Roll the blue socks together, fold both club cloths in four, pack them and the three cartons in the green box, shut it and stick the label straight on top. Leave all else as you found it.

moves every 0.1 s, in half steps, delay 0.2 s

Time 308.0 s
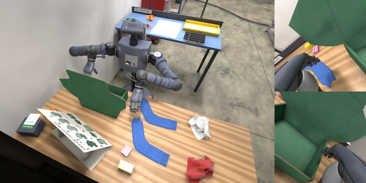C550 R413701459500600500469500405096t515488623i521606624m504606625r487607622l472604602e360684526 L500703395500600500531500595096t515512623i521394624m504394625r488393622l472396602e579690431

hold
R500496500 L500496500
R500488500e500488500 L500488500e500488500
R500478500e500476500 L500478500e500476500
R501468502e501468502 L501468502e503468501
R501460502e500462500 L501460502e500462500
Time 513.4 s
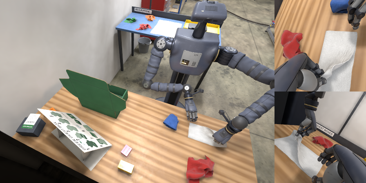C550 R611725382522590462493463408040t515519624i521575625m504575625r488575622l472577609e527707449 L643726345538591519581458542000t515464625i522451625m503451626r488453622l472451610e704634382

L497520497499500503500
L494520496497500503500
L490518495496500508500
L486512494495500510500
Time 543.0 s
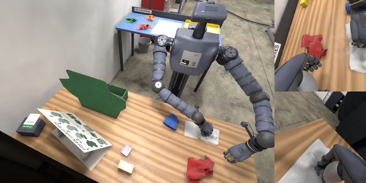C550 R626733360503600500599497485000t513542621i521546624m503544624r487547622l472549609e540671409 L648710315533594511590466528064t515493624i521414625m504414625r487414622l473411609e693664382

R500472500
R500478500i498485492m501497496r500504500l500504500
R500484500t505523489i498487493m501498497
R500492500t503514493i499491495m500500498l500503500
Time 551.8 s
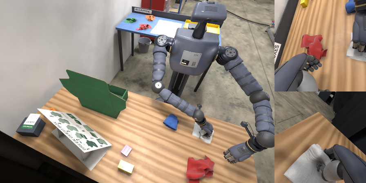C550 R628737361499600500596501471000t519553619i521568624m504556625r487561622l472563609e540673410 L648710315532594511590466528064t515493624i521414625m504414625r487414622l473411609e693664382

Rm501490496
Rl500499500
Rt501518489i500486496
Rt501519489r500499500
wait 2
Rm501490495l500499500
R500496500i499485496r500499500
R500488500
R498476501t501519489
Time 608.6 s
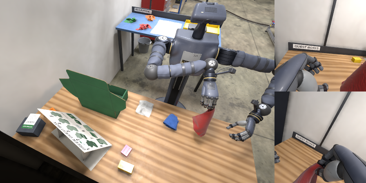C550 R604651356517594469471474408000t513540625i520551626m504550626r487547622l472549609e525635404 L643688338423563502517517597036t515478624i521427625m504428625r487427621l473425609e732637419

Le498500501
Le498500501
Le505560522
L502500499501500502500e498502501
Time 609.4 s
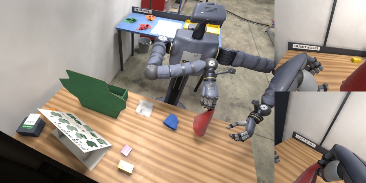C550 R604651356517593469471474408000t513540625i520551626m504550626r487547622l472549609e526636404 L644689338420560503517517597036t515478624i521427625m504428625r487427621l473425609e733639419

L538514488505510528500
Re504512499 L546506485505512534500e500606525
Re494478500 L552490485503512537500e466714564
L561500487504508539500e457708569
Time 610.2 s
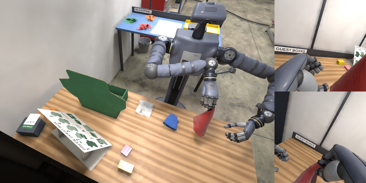C550 R603651357517593469471474408000t513540625i520551626m504550626r487547622l472549609e525635404 L633682337416550521535521591036t515478624i521427625m504428625r487427621l473425609e727655413

hold
hold
hold
hold
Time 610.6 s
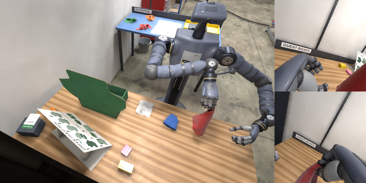C550 R604651356517594469471474408000t513540625i520551626m504550626r487547622l472549609e525635404 L653692335410541512521517596036t515478624i521427625m504428625r487427621l473425609e727672428

hold
R498500501
L501498502
hold
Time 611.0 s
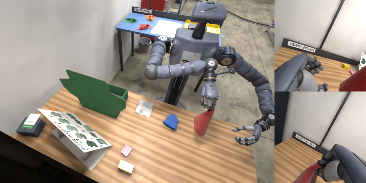C550 R603651356517594469471475408000t513540625i520551626m504550626r487547622l472549609e525635404 L652691335410541513522517596036t515478624i521427625m504428625r487427621l473425609e727672427

hold
hold
hold
hold
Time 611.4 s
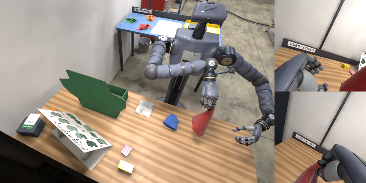C550 R603651357517594469471474408000t513540625i520551626m504550626r487547622l472549609e525635404 L652691335410541513522517596036t515478624i521427625m504428625r487427621l473425609e727672427

hold
hold
R500500500 L500500500
hold
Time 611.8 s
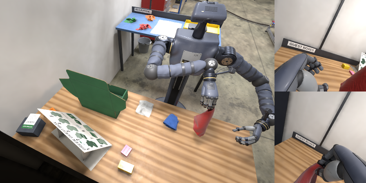C550 R603651357517594469471474408000t513540625i520551626m504550626r487547622l472549609e525635404 L652691335410541513522518596036t515478624i521427625m504428625r487427621l473425609e727672427

hold
hold
hold
hold
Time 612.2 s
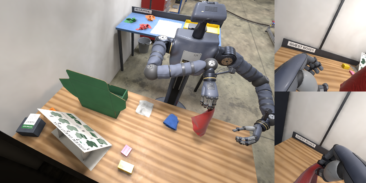C550 R603651356517594469471474408000t513540625i520551626m504550626r487547622l472549609e525635404 L652691335410541513522518596036t515478624i521427625m504428625r487427621l473425609e727672427

hold
hold
hold
hold
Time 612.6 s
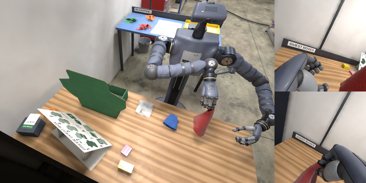C550 R603651356517594469471474408000t513540625i520551626m504550626r487547622l472549609e525635404 L652691335410541513522518596036t515478624i521427625m504428625r487427621l473425609e727672427

hold
hold
hold
hold
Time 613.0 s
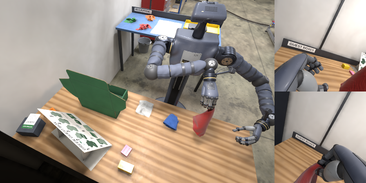C550 R603651356517594469471474408000t513540625i520551626m504550626r487547622l472549609e525635404 L652691335410541513522518596036t515478624i521427625m504428625r487427621l473425609e727672427

hold
hold
hold
R496498499500506500500e502490499 L497500509500496500500e500502500
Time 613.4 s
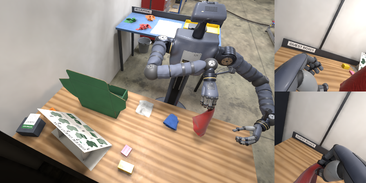C550 R603651356517594469471474408000t513540625i520551626m504550626r487547622l472549609e525635404 L652691335410541513522518596036t515478624i521427625m504428625r487427621l473425609e727672427

R493498498500512500500e502480499 L493502519501492502500e509496522
R489498497500516500500e504470501 L489502531503488501500e515490535
R485498499498520501500e504462501 L486502540503486503500e515490541
R482498497500524500500e507458502 L483502543503486503500
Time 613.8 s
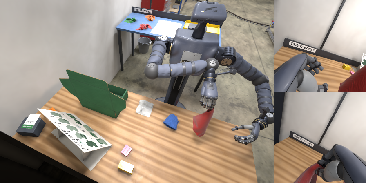C550 R602651356514593468464474410000t513540625i520551626m504550626r487547622l472549609e526631404 L651691339409541508516517597036t515478624i521427625m504428625r487427621l473425609e729671432

R482496495500524500500e511456503 L482502542503484503500
R484498495500522500500e509462503 L483502539501484504500
R484498497500522500500e514460504 L481504540501484504500
R482498497500524500500e512462505 L476504537503486501500
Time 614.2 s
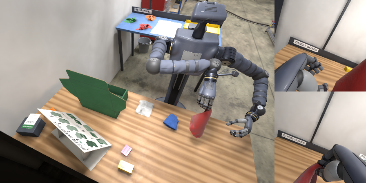C550 R598651355508593465448474418000t513540625i520551626m504550626r487547622l472549609e527622405 L647692348408538498504515599036t515478624i521427625m504428625r487427621l473425609e732668441

R482498495500524500500e516462505 L471502535503486501500
R481498493500524500500e516464505 L466502530501486504500
R484496495501522502500e516468505 L462504527501486504500
R484498495501522502500e519466507 L461504523501486502500
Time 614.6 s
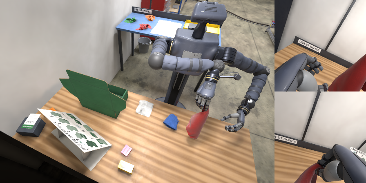C550 R594650354502593464434474429000t513540625i520551626m504550626r487547622l472549609e531614406 L641692355408537487492514599036t515478624i521427625m504428625r487427621l473425609e734663444

R482498495500524500500e520466508 L461504523503486501500
R482496495500524500500e521468508 L461502521503488501500
R484498495500522500500e518482503 L460502519501488502500
R484498495500522500500 L462504519500486500500
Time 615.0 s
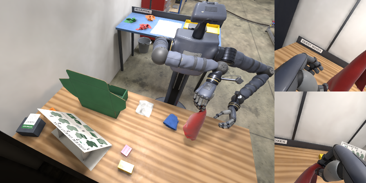C550 R590650353495593464423474442000t513540625i520551626m504550626r487547622l472549609e535606407 L632693360409535478481512597036t515478624i521427625m504428625r487427621l473425609e734659437

R482498497500524500500 L462504521500486500500
R482498495500524500500 L461504521501486502500
R484498495500524500500 L459504522503488501500
R484498495500522500500e517494501 L459502522503488501500
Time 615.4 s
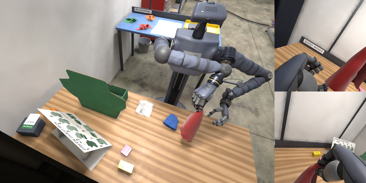C550 R586649351489593466414474457000t513540625i520551626m504550626r487547622l472549609e538607407 L624694363412535468471512595036t515478624i521427625m504428625r487427621l473425609e730668434

R482498495500522500500e518484505 L461502521501488502500
R482496495500524500500e521476508 L461502521500486500500
R484498495500524500500e523478507 L461502521500486500500
R484498495500522500500e523482505 L460504519501488502500
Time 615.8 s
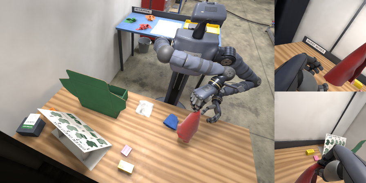C550 R581649350483593468407474473000t513540625i520551626m504550626r487547622l472549609e542604408 L615695368415535460461511591036t515478624i521427625m504428625r487427621l473425609e721685436

R482498495500522500500e521484506 L460504519501488502500
R482498495500524500500e523486505 L458504520503486501500
R484496495500522500500e525488505 L460502519503488501500
R486498496500518500500e520492504 L468502517501490502500
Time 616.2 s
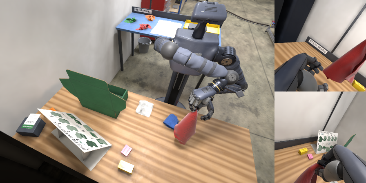C550 R577649349478593472404474490000t513540625i520551626m503550626r487547622l472549609e547600409 L606695372419534452452509587036t515478624i521427625m504428625r487427621l473425609e707700440

R491498497500512500500e513496502 L478502511501492502500
R495498497500506500500e506498500 L489502506
Re504498501 L496500501
hold
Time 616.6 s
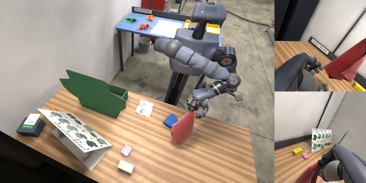C550 R575648348475593474403474499000t513540625i520551626m503550626r487547622l472549609e550599410 L601696374422534447447509584036t515478624i521427625m504428625r487427621l473425609e698707443

hold
hold
hold
R499500503
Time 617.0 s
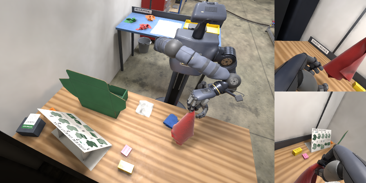C550 R575648348475593474403474499000t513540625i520551626m503550626r487547622l472549609e550599410 L601696374422534447447508584036t515478624i521427625m504428625r487427621l473425609e698707443

hold
R498500501
hold
hold
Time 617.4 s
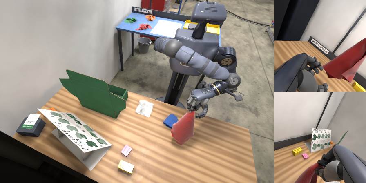C550 R575648349475593474403474499000t513540625i520551626m503550626r487547622l472549609e550599410 L601696374422534447447508584036t515478624i521427625m504428625r487427621l473425609e698707443

hold
hold
hold
hold
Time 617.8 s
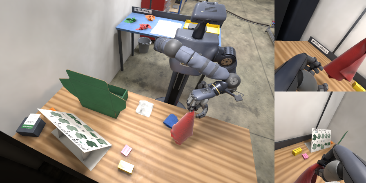C550 R575648349475593474403474499000t513540625i520551626m503550626r487547622l472549609e549599410 L601696374422534447447508584036t515478624i521427625m504428625r487427621l473425609e698707443

hold
hold
hold
hold
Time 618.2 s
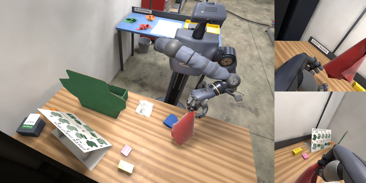C550 R575648349475593474403474499000t513540625i520551626m503550626r487547622l472549609e549599410 L601696374422534447447508584036t515478624i521427625m504428625r487427621l473425609e698707443

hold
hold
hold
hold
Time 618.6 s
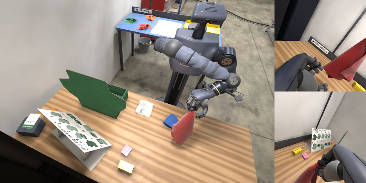C550 R575648349475593474403474499000t513540625i520551626m503550626r487547622l472549609e549599410 L601696374422534447447508584036t515478624i521427625m504428625r487427621l473425609e698707443

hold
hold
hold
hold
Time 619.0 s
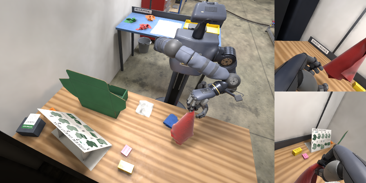C550 R575648349475593474403474499000t513540625i520551626m503550626r487547622l472549609e549599410 L601696374422534447447508584036t515478624i521427625m504428625r487427621l473425609e698707443

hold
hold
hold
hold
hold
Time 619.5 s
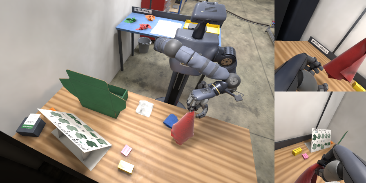C550 R575648349475593474403474499000t513540625i520551626m503550626r487547622l472549609e549599410 L601696374422534447447508584036t515478624i521427625m504428625r487427621l473425609e698707443

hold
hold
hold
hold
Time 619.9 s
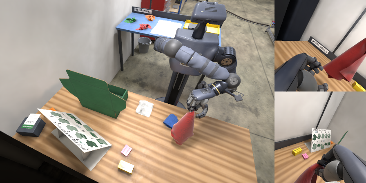C550 R575648349475593474403474499000t513540625i520551626m503550626r487547622l472549609e549599410 L601696374422534447447508584036t515478624i521427625m504428625r487427621l473425609e698707443

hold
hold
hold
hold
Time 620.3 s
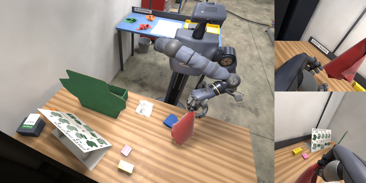C550 R575648349475593474403474499000t513540625i520551626m503550626r487547622l472549609e549599410 L601696374422534447447508584036t515478624i521427625m504428625r487427621l473425609e698707443

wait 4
L494496494500504500500
L489490487503506501500
L484484478503510501500
L478478471503514501500
L478478469505516503500
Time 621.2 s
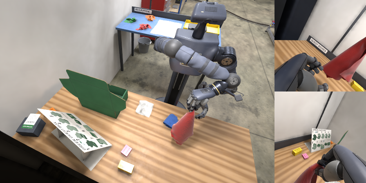C550 R575648349475593474403474499000t513540625i520551626m503550626r487547622l472549609e549599410 L599694371419534451451507587036t515478624i521427625m504428625r487427621l473425609e698707438

L478478469505514503500
L478478469503514503500
L476478470503516503500
L477484476505512503500e499480452
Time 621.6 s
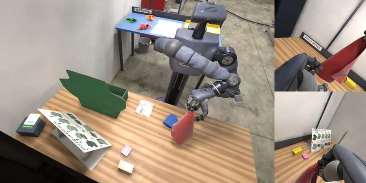C550 R575648349475593474403474499000t513540625i520551626m503550626r487547622l472549609e549599410 L594690366414533461459504591036t515478624i521427625m504428625r487427621l473425609e697705429

L474488483503510503500e510458425
L476492485503508501500e524422393
L477502480e505442418
L469512483e478488463
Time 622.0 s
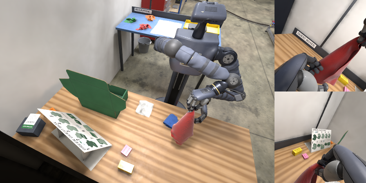C550 R575648349475593474403474499000t513540625i520551626m503550626r487547622l472549609e549599410 L588686361410532470468500595036t515478624i521427625m504428625r487427621l473425609e699694409

L460514488
L461512490
L470510491
L479508494
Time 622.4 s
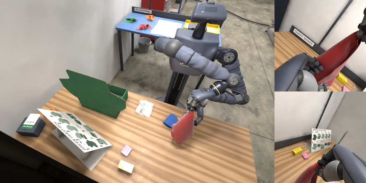C550 R575648349475593474403474499000t513540625i520551626m503550626r487547622l472549609e549599410 L580689357410532470469500595036t515478624i521427625m504428625r487427621l473425609e692694404

L489504497
hold
hold
hold
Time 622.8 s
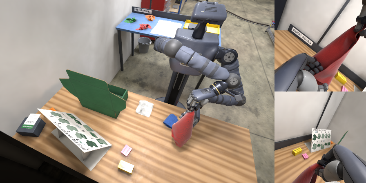C550 R575648349475593474403474499000t513540625i520551626m503550626r487547622l472549609e549599410 L577690356410532470469500595036t515478624i521427625m504428625r487427621l473425609e689696403

hold
hold
hold
hold
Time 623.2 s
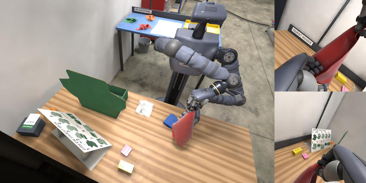C550 R575648349475593474403474499000t513540625i520551626m503550626r487547622l472549609e549599410 L577690356410532470469500595036t515478624i521427625m504428625r487427621l473425609e689696403

hold
hold
hold
hold
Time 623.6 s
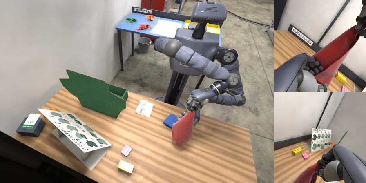C550 R575648349475593474403474499000t513540625i520551626m503550626r487547622l472549609e549599410 L577690356410532470469500595036t515478624i521427625m504428625r487427621l473425609e689696403

hold
Lt500495500i500505500m500505500r500504500l500505500
hold
Lt500495500i500505500m500505500r500504500l500505500
Lt500496500i500505500m500505500r500504500l500505500
